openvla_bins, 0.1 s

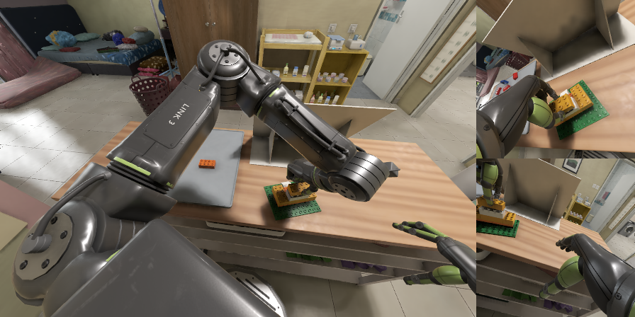R 405 227 386, -24 37 90, 24 -87 43, 96, tips 15 -12 123, 21 106 124, 4 106 125, -13 107 122, -28 104 102. L 189 83 477, -1 68 74, 17 73 -66, 14, tips 16 -27 124, 17 -67 125, 6 -45 63, -10 -43 56, -22 -42 51. Base. Head 33 47. Camera 509, 0 -68 -73

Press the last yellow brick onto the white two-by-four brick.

128 128 128 128 128 128 255 128 128 128 128 128 128 128 128 128 128 128 128 128 128 128 128 129 129 128 125 125 0 128 128 128 128 128 128 128 128 128 128 128 128 128 128 128 128 128 128 128 128
